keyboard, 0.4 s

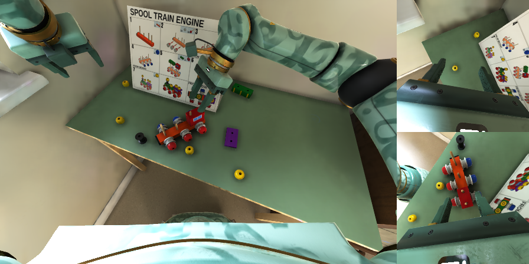R -4 319 303, -45 87 -22, -45 0 90, 54. L -309 213 327, -25 86 43, 85 -1 52, 78. Base. Camera 447, 0 86 51, 100 0 0

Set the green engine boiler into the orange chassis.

R> d80 r3 w21 e18
